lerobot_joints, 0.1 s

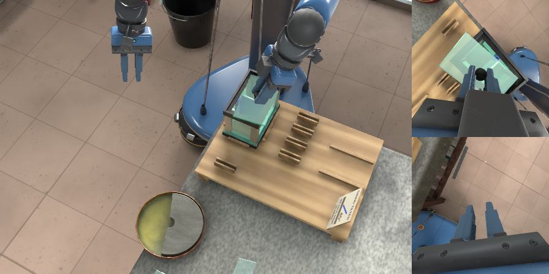R joints -10 1 98 0 -77 150, 517 -140 180, 37 6 -93, 60 -77 19, 22. L joints 4 -8 110 17 -90 -55, 431 178 195, 22 -28 -94, -79 -61 0, 20. Torso joints 826. Base. Camera 1060 408 1091, -44 -27 -85, -49 87 -3
{"right_j1.pos": -9.8, "right_j2.pos": 0.6, "right_j3.pos": 97.9, "right_j4.pos": 0.0, "right_j5.pos": -76.5, "right_j6.pos": 150.0, "right_grip.pos": 23, "left_j1.pos": 4.5, "left_j2.pos": -8.3, "left_j3.pos": 110.0, "left_j4.pos": 17.1, "left_j5.pos": -89.8, "left_j6.pos": -55.0, "left_grip.pos": 21, "t1.pos": 825.7, "forward.pos": 0.0, "left.pos": 0.0, "turn_left.pos": 0.0}

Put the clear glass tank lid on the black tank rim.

{"right_j1.pos": -9.9, "right_j2.pos": 0.6, "right_j3.pos": 97.9, "right_j4.pos": 0.0, "right_j5.pos": -76.5, "right_j6.pos": 150.0, "right_grip.pos": 23, "left_j1.pos": 2.7, "left_j2.pos": -9.5, "left_j3.pos": 111.2, "left_j4.pos": 17.8, "left_j5.pos": -90.9, "left_j6.pos": -58.4, "left_grip.pos": 0, "t1.pos": 825.7, "forward.pos": -0.1, "left.pos": 0.0, "turn_left.pos": 0.0}
